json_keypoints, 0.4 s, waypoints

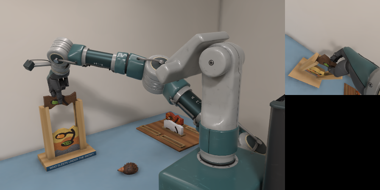R 711 -9 245, 4 -12 -99, 98 -20 6, 10, tips 15 33 125, 24 57 126, 7 58 125, -10 43 56, -22 42 52. Base. Camera -169 440 516, 67 -69 -27, -72 -69 -3
{"arm": {"points": [706.2, 5.7, 363.6, 696.3, -5.9, 243.7, 725.5, -12.0, 245.6], "thumb": [15.1, 33.0, 124.7], "index": [24.0, 57.3, 126.0], "middle": [6.7, 58.2, 125.2], "ring": [-10.1, 42.9, 56.3], "little": [-21.8, 41.6, 51.6]}, "base": [0.0, 0.0, 0.000]}

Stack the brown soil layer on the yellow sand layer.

{"arm": {"points": [707.0, 5.4, 299.4, 701.0, -7.8, 179.8, 720.5, -11.8, 181.0], "thumb": [17.7, 42.9, 121.8], "index": [22.6, 51.2, 124.0], "middle": [6.3, 54.3, 123.5], "ring": [-10.2, 43.2, 56.2], "little": [-21.2, 40.7, 52.2]}}
